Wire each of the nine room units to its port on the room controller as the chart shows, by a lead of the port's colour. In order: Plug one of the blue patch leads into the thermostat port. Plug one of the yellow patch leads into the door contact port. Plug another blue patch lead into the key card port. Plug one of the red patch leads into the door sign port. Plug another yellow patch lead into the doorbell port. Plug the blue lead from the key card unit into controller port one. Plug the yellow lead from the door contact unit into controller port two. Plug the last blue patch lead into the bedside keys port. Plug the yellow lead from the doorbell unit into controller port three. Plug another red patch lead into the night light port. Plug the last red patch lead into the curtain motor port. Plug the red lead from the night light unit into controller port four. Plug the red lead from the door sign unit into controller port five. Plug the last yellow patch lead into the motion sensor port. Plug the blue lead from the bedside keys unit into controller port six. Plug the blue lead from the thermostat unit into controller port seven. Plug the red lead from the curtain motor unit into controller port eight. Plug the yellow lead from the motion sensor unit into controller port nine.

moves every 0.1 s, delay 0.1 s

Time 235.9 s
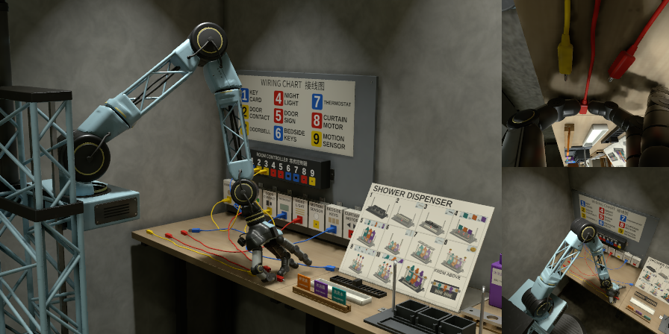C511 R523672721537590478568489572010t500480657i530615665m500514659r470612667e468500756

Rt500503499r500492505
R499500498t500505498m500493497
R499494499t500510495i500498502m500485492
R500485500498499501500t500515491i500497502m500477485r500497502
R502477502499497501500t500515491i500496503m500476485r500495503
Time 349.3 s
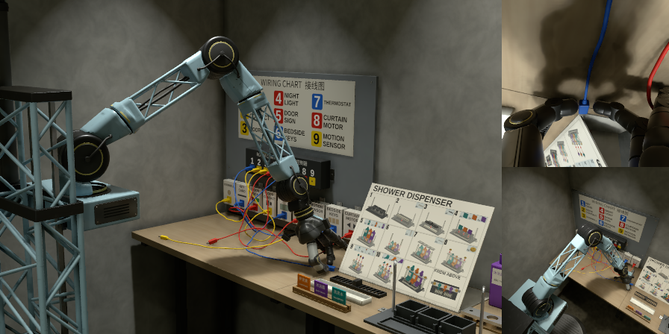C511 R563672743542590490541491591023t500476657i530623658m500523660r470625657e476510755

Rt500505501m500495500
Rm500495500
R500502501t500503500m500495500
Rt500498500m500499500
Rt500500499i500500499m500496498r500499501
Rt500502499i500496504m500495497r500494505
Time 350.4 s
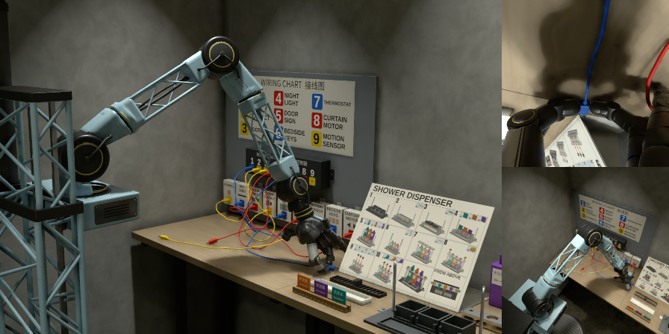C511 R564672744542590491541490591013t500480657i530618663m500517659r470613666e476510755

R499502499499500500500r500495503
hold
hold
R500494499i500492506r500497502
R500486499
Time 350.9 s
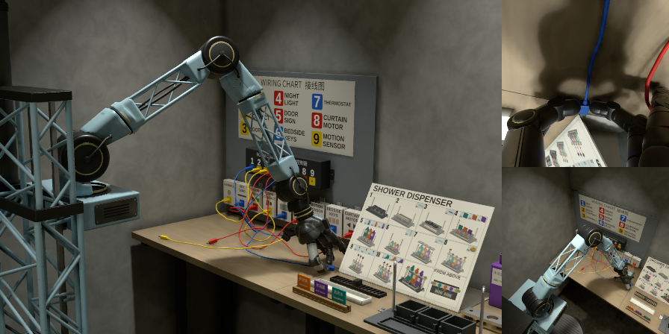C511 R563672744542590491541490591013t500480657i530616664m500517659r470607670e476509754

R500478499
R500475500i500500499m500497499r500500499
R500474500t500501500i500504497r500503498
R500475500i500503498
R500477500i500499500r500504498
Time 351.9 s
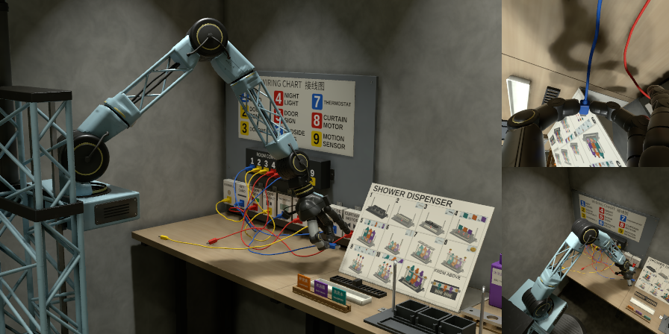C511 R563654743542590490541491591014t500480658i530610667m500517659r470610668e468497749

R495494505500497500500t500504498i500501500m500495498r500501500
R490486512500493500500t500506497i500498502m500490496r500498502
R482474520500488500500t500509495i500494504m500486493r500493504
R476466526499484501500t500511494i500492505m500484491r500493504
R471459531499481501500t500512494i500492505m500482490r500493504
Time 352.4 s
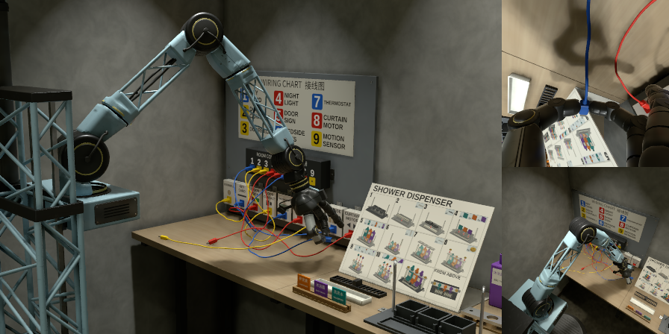C511 R558646750543590495529491595011t500481657i530606670m500515659r470606671e460487745

R467455535499478501500t500513493i500493504m500479488r500492504
R466453536499477501500t500515492i500495503m500477486
R466454537499477501500t500516491m500475484r500495502
R467456539499476501500i500498501r500497501
R467459540499476501500r500498501
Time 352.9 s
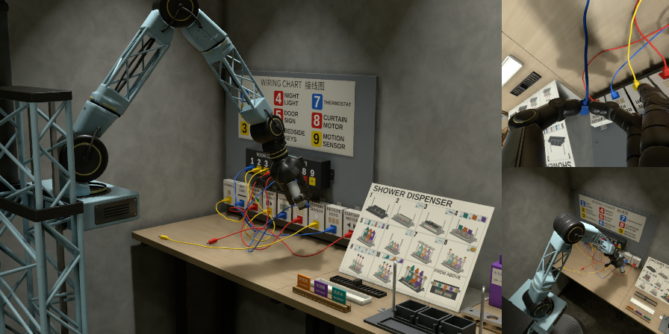C511 R540623769541590510489494599010t500481657i530598675m500515659r470597675e443470730

R469464542499476501500
R471472544500476502500
R476487547500476501500
R482502549500477501500
R489518550500479501500
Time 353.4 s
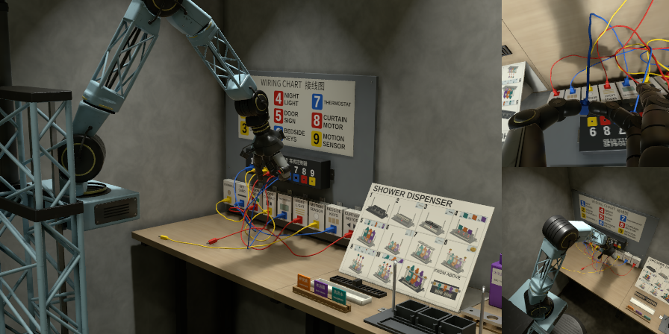C511 R525609792534591524448497585010t500481657i530597676m500515659r470595676e440467720

R496524544500483500500
R502519532500489500500
R507509521
R506503509501498500500
Rt500513492i500498501m500479487r500498501
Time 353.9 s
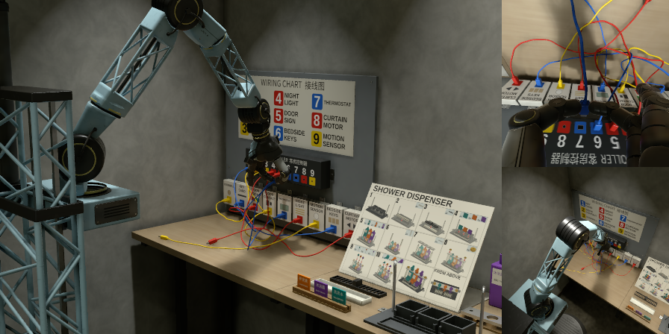C511 R525617810528591530431498572010t500481657i530597676m500515659r470595676e451475725

Rt500510495i500496502m500484491r500494502
Rt500506497m500489495r500495502
Ri500509495r500509496
Ri500517491m500488494r500517491
Ri500517490r500517491
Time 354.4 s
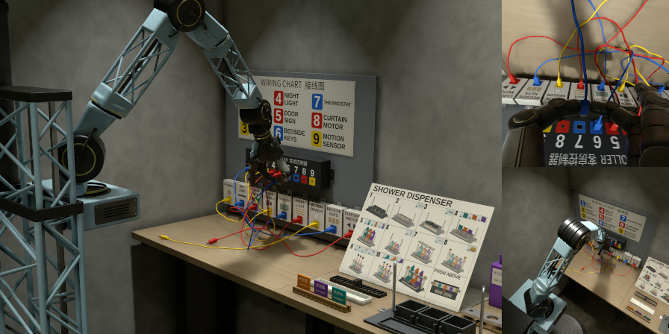C511 R525617810528591530430497572011t500481657i530599675m500515659r470597675e451475725

Ri500515489r500516490
Ri500506495r500516489
Rr500513490
Ri500506495r500510492
Rr500507494
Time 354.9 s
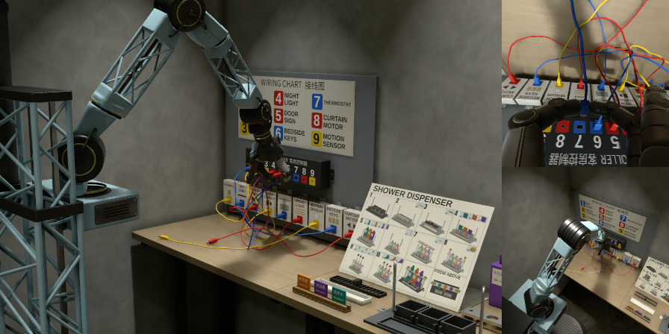C511 R525617810528591530430497572011t500481657i530611668m500515659r470621660e451475725

hold
hold
R506499505500501501500
R511499509
R515499512500501501500
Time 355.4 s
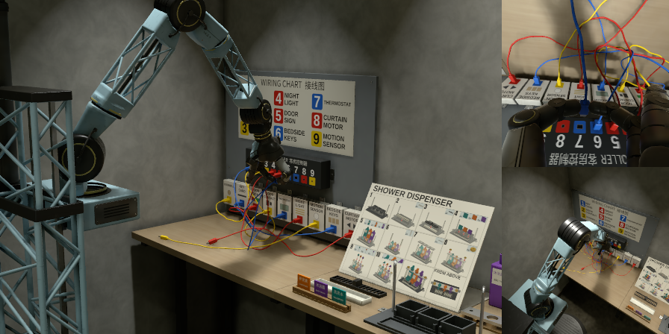C511 R527617811527591530431497572011t500481657i530611668m500515659r470626655e453476725

R516499512501501501500
R516498513501501501500
R515499511
R511499509
R507500506501501500500
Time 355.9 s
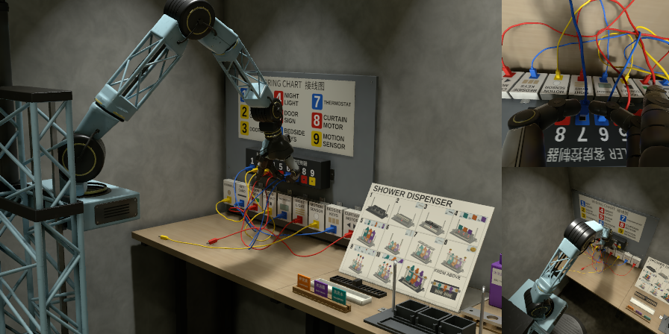C511 R535616818526592530432495573011t500481657i530611668m500515659r470626655e459481727

R504500504
R503500503501502499500
R502499502500502500500
R502498502498500502500
R503500501499498501500
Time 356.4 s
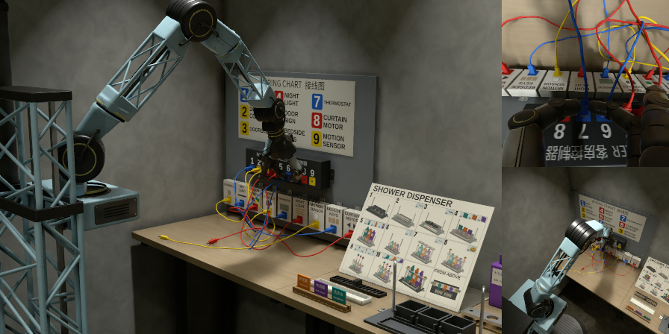C511 R536616819526592530434495575011t500481657i530611668m500515659r470626655e460482728

R503500501501497499500
R503501502501499499500
R503501503500501500500
hold
hold
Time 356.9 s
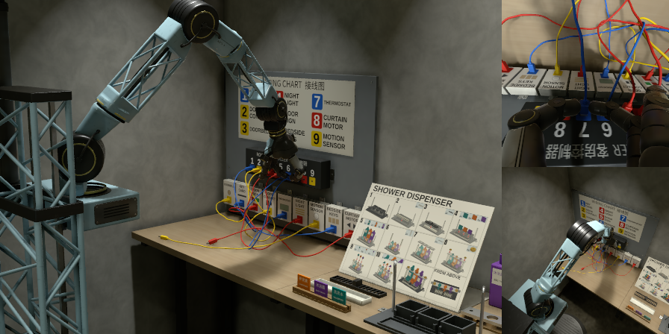C511 R537616819526592530432495573011t500481657i530611668m500515659r470626655e461482728

hold
R503502503
R504502504
R504503505
R504504505
R504503504
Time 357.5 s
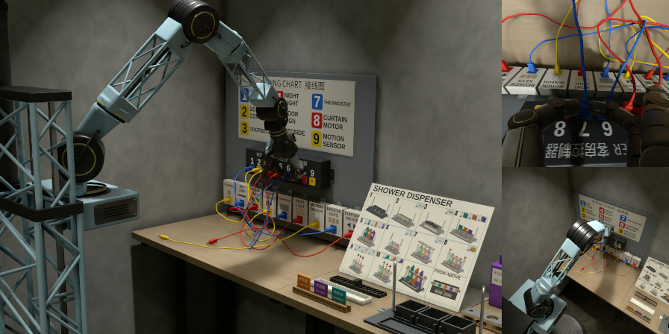C511 R537616820525592531432494573011t500480657i530611668m500515658r470626655e461483728

hold
hold
hold
R502502503t500498501i500510492m500505502r500498502
R500502501t500494501i500511491m500509502
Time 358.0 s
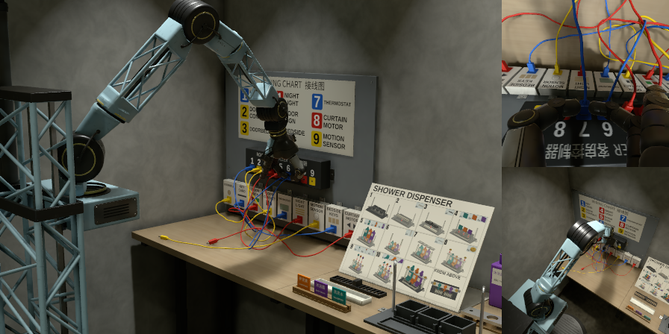C511 R537616820526592531432494573011t500480657i530612668m500515658r470626655e461483728

Rt500494501i500512490m500510502
Rt500495501i500511490m500510503
Rt500498500i500512489m500509503
Rt500501500i500512487m500508503
R497503501501499501500t500501500i500508491m500507504
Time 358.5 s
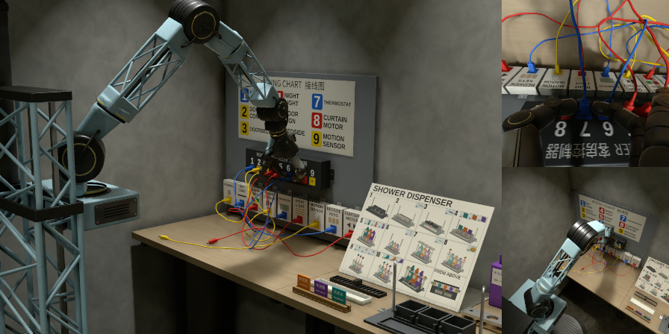C511 R538616820526592531432494573024t500475658i530625657m500521658r470625656e461483727

R496504499503498501500i500500499m500507504
R495504498504498502500
R495504498504497502500i500501499
R496503498504497502500m500504503
R496502497504497502500
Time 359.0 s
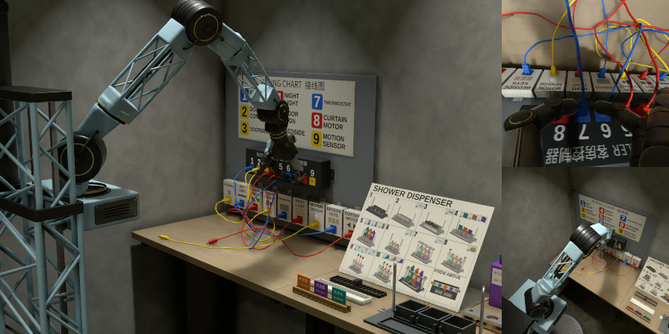C511 R536617819522590537429488570027t500475658i530623659m500526661r470625657e465485719

R496501497504497502500i500503497m500499500
R496501497504497502500m500496498
R496501497504497502500m500495497
R497501498504498502500
R498500499503498501500m500498499
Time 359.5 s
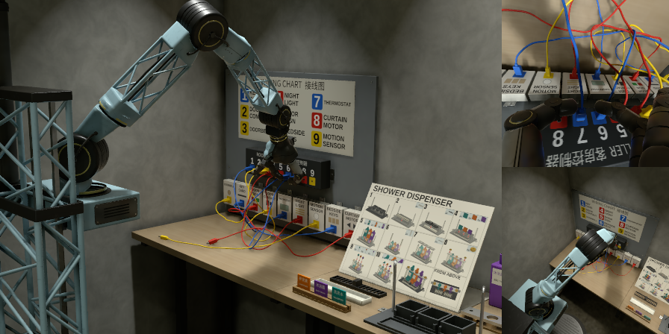C511 R534618818517588544426481565025t500475658i530623659m500524660r470625657e469488710

hold
hold
hold
Rt500503500i500502498m500497500
Rt500504500m500495500
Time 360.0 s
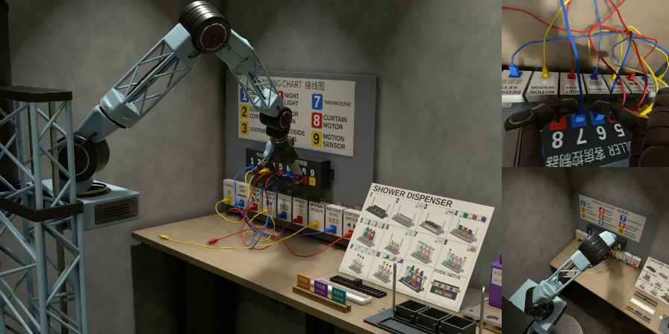C511 R533618817516587546426480564023t500476658i530623659m500522660r470625657e470488708

Rt500504500m500495500
Rt500504500m500495500
Rt500503500m500495500
Rt500504500m500495500
Rt500504500m500495500
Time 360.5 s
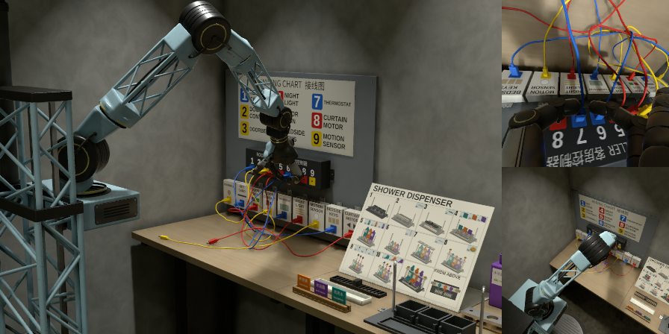C511 R533618817516587546426480564010t500481658i530622659m500514660r470625657e470488708

Rt500504499m500495500
Rt500505499m500495500
Rm500495500
Rt500500499m500495500
Rt500499499m500494499
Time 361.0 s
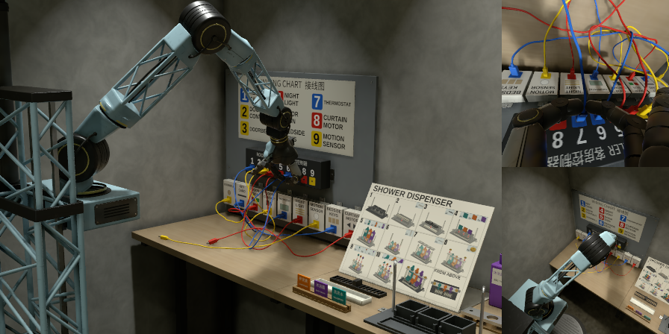C511 R533618817516587546426480564001t500484659i530622659m500509661r470625657e470488708

Rt500504498i500502498m500495497
Rt500510495i500499501m500489492r500493506
Rt500511494i500494505m500487491
R500500500t500510495i500492507r500492506
Ri500491507r500492506
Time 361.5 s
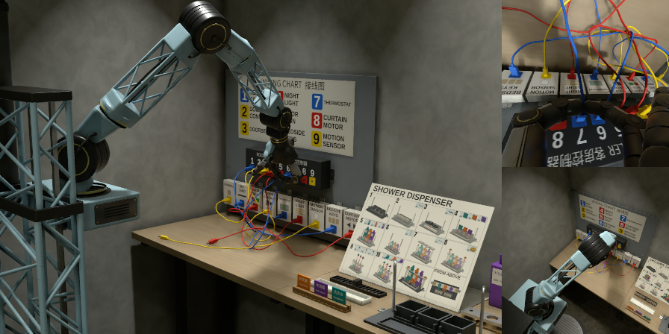C511 R533618817516587546426480564000t500486658i530617664m500507659r470618663e470488708

Ri500493505r500492506
Rt500509495i500495503m500487492r500492505
R500500500i500497502r500492505
Ri500496503r500492505
Ri500495503r500492505
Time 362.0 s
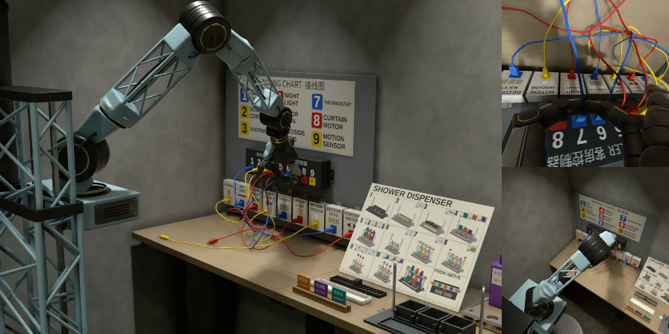C511 R533618817516587546426480564000t500486658i530608670m500507659r470605671e470488708

R501500500i500498501r500492504
R503499499
R503499500i500498501r500496502
R503500501t500511494m500484490r500497501
R503501503t500513493i500497502m500481488
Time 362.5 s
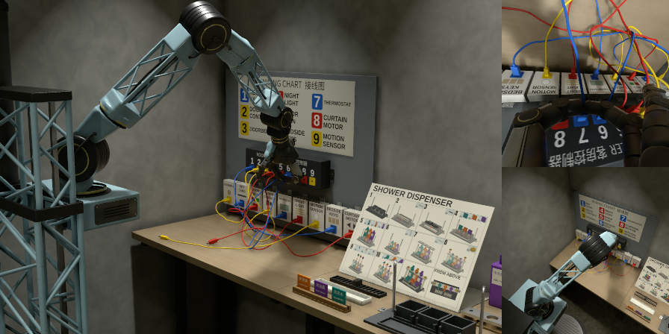C511 R534618817515587546426480564000t500486658i530604673m500507659r470596676e470489708

R504500503t500514492i500497501m500479486
R504499503t500515491i500498501m500477484
R504500504t500516489m500474481
R504500505t500516489i500497501
R505499505t500516490i500498501
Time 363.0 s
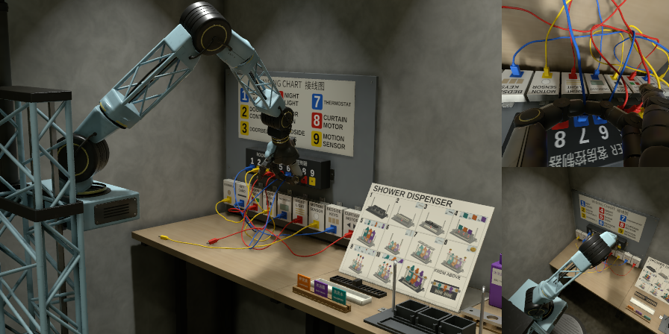C511 R534618817516587546426480564000t500488656i530600674m500506658r470595676e471489708

R506499505i500498501m500475483
R507500506i500497501
R507500507i500498501
R508500507
R508500507i500498501
hold
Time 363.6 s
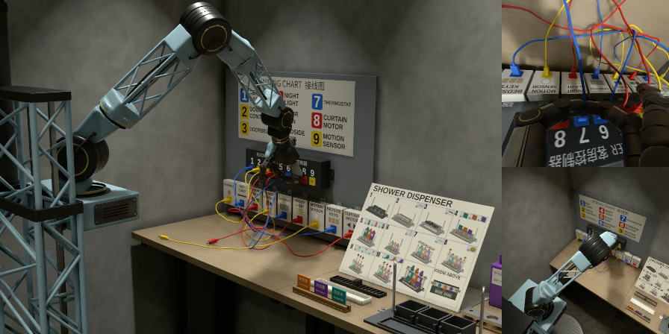C511 R535618817516587546426480564000t500488656i530595676m500506658r470595676e471489708

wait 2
R507499507
R508500507
hold
R507500507
R507498506
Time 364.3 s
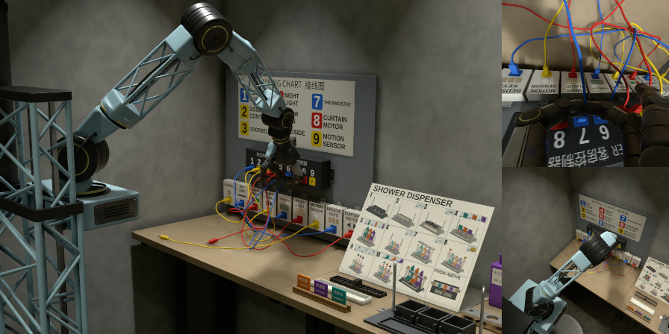C511 R535618818516587546426480564000t500489656i530595677m500506658r470595676e471490709

hold
R508499506
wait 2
R504500502t500514491
R501500500t500508494i500507496m500484490r500508496
R500500499t500496499i500520488m500502498r500517491
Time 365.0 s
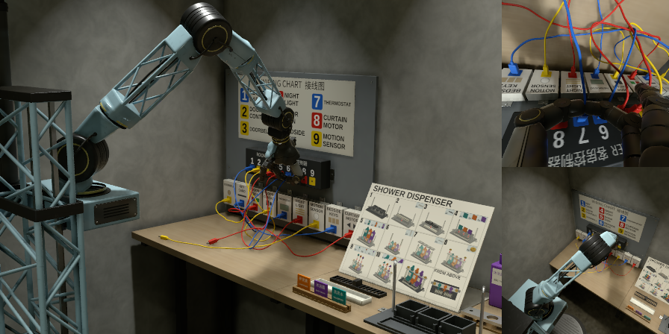C511 R535618818516587546426480564000t500489656i530595676m500506658r470595676e471489709

R500499499t500488502i500521487m500515502r500523487
R500498498t500487502i500519487m500517502r500519487
R498498497t500489502i500513490m500515502r500514489
Rt500495500m500506501
Rt500499500m500501500
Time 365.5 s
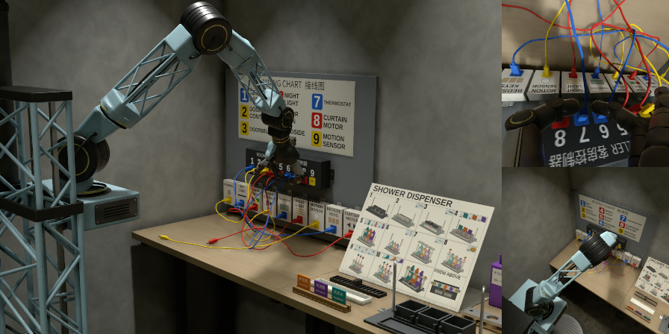C511 R534617817516587546426480564024t500476658i530622659m500523660r470622659e470489708

hold
Rm500499500
R499499499
R495494495
R490488489500501500500
R483485483499507501500
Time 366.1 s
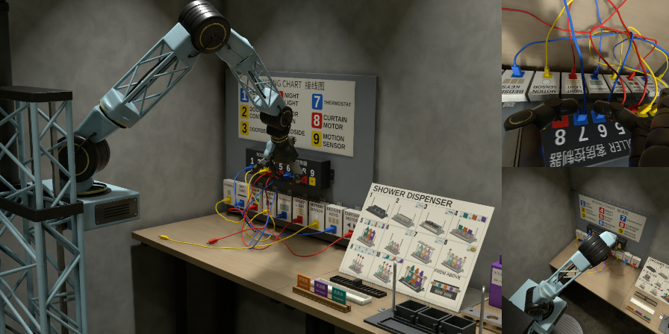C511 R533615815516587546426480564024t500475658i530624657m500523660r470625657e468486706

R476487480497513503500
R474492483496517504500
R476497485495520505500
R478500486495522505500
R477500487495523505500
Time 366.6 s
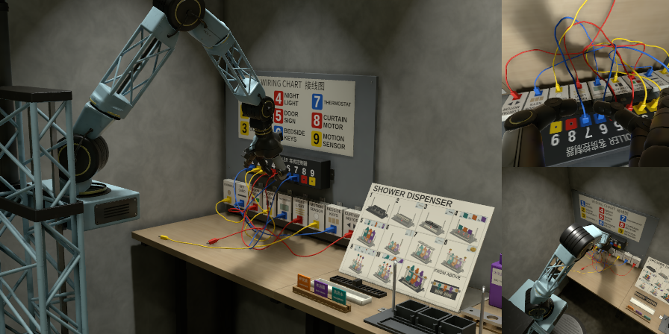C511 R520612806522591535452479585024t500475658i530624657m500522660r470625657e448472716

R477499487496523505500
R478499486496523506500
R478500486497523506500
R477500487497522506500
R477500487498522506500
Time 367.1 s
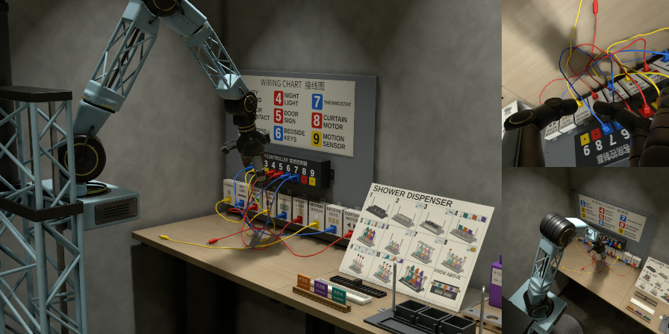C511 R507612798524595519498481598024t500475658i530624657m500522660r470625657e432464727

R478501487498523507500
R478501487499523507500
R478501489500522506500
R479502489500522505500
R480503491500522505500
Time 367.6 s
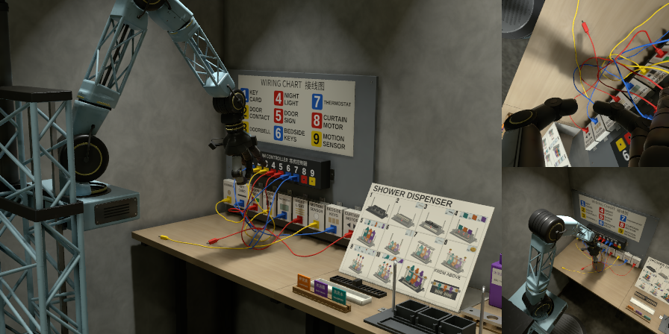C511 R496612791520597511537482591024t500475658i530624657m500522660r470625657e423461731

R481504493501523505500
R482505493501523504500
R483506494501523504500
R483507496501523503500
R485507497502523503500
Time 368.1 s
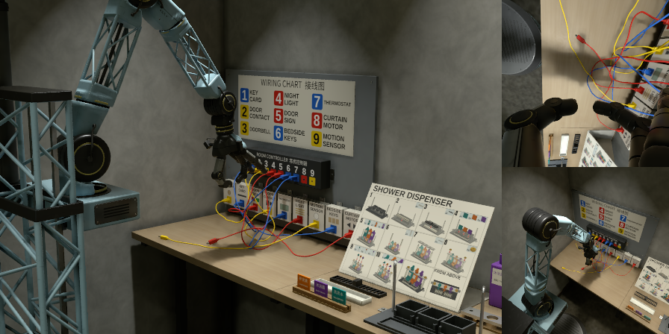C511 R487615788516599506573484566024t500475658i530624657m500522660r470625657e418460734

R485508498502523502500
R487509500501523501500
R487510502500522501500
R488511504501523501500
R490512504501523501500
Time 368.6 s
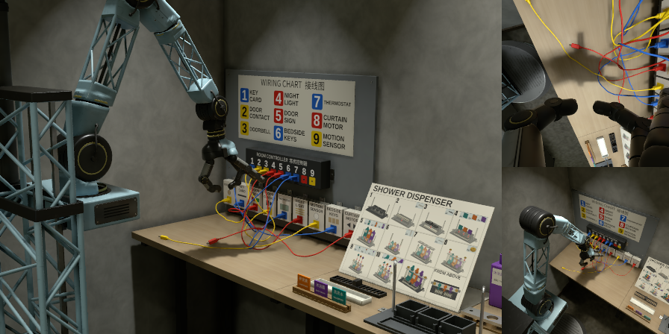C511 R480620788515599502595485529024t500475658i530624657m500522660r470625657e415461740

R491513505500523501500
R492514507499523500500
R492515509499523500500
R493516510499523500500
R495516511499523500500
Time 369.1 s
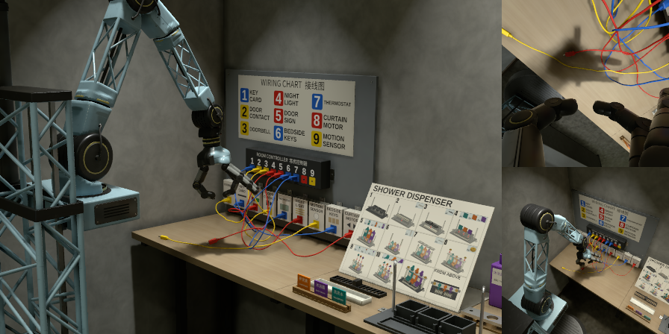C511 R475628792513599496598486486024t500475658i530624657m500522660r470625657e415465753

R495517513498523500500
R496518514498523501500
R497519515498523501500
R497519515498523501500
R497519516498522501500
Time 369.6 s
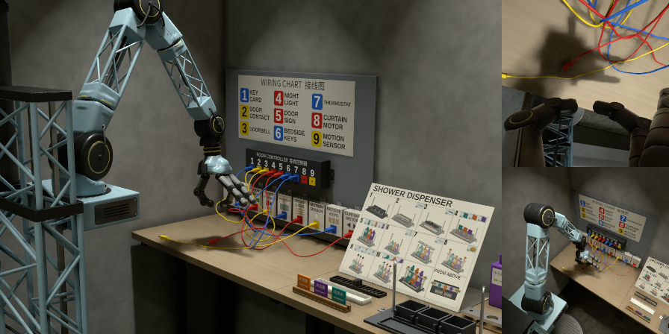C511 R473639800507599487581487443024t500475658i530624657m500522660r470625657e416474769

R497519515498522501500
R498519515499523501500
R497519515499523502500
R497519515499523502500
R498519514499521502500
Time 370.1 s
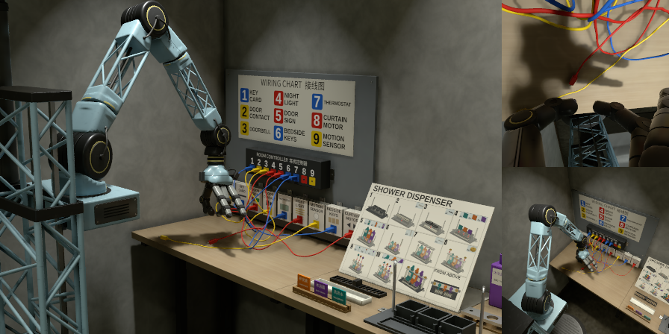C511 R471648808498599483553487416024t500475658i530624657m500522660r470625657e419484783

R498518513500520502500
R498519512500518502500
R498520510500515501500
R498521507500509501500
R499519503501504500500
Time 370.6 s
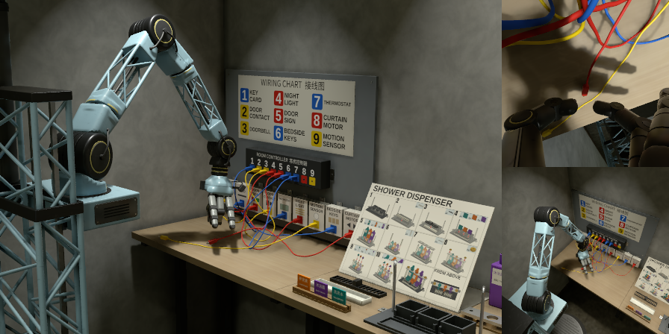C511 R470659813490598484527487405024t500475658i530624657m500522660r470625657e423494792

R501511500501501500500
R500503499
hold
R500500500
R501501499
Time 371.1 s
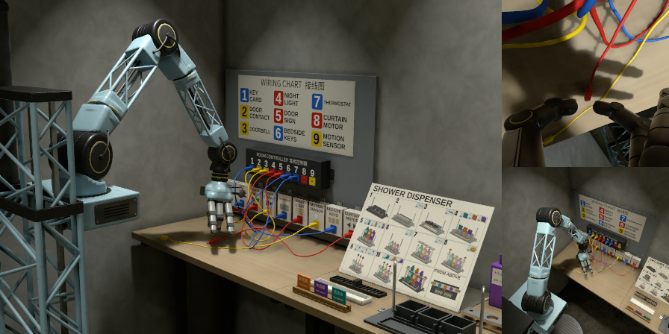C511 R470662814490598484526487404024t500475658i530624657m500522660r470625657e425496793

R501506496
R502512492500499499500
R502515492
R501515494500499500500
R500514497500499500500
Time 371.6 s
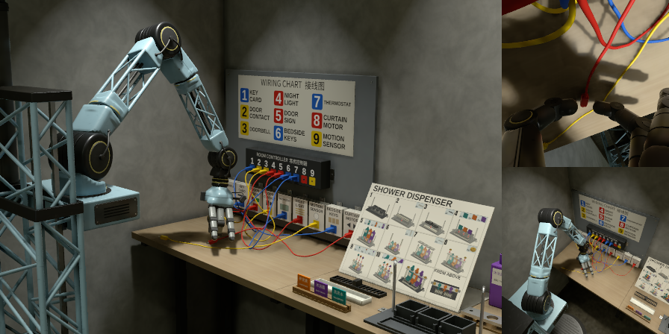C511 R471668811491598484527487405024t500475658i530624657m500522660r470625657e428499794

R500512499
R500507500
hold
hold
hold
Rt500503500m500497500
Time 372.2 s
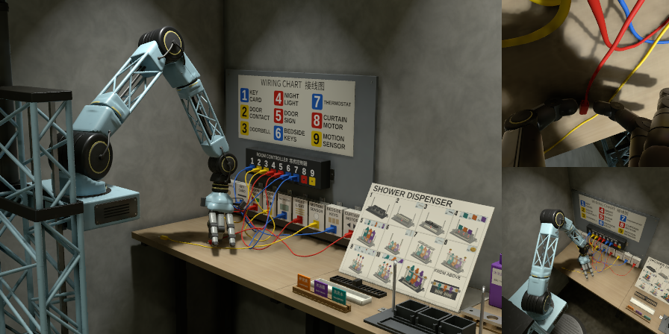C511 R471671810491598484527487405024t500476658i530624657m500522660r470625657e429502796

Rt500505500m500495500
Rm500495500
Rt500504500m500495500
Rt500503500m500495500
Rt500503500m500495500
Rt500499499m500499499
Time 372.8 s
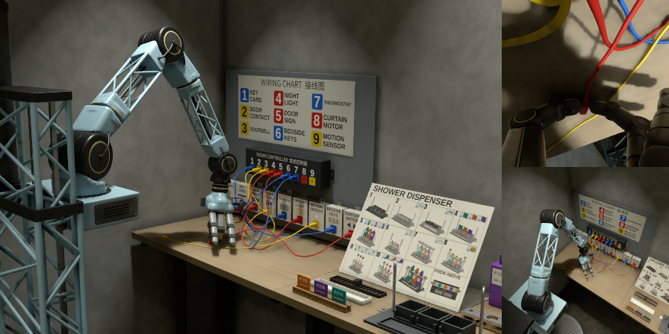C511 R471671810491598484527487405012t500481658i530624657m500516660r470625657e429501795

Rt500501498i500496503m500497497r500496504
Ri500493506m500496497r500493506
Rt500503498i500492506m500495498r500493506
Rt500503499i500492506m500496499r500492506
Ri500492506r500492506
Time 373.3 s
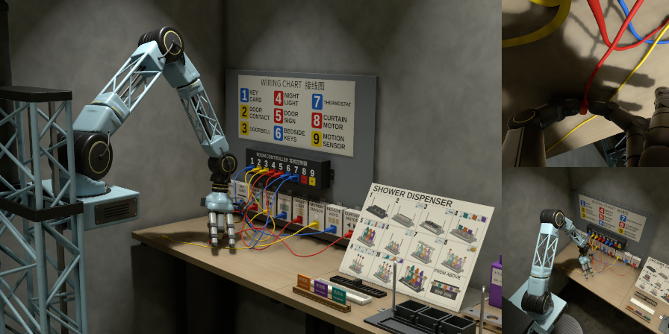C511 R471671810491598484527487405010t500481657i530617663m500514659r470618663e429501795

Ri500492505r500492506
R498495499t500507497i500492505m500490495r500494504
R496488497t500513493m500481489r500497502
R495480493500498500500t500517490i500493504m500474483r500497502
R496475490500494501500i500492504r500495503
